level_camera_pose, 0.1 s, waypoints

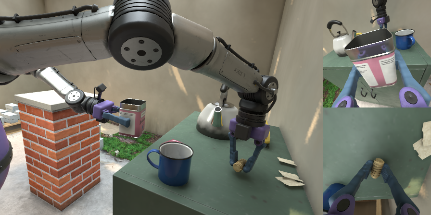R 239 263 440, 0 100 0, 68 0 -73, 20. L -91 205 588, 96 16 -23, -23 0 -97, 75. Camera 299, 2 26 96, 100 -7 0
R560566360500600500568500427020 L477551397596516477477500403075

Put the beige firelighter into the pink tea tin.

R552559364500600500568500427010 L477551397596516477477500403052
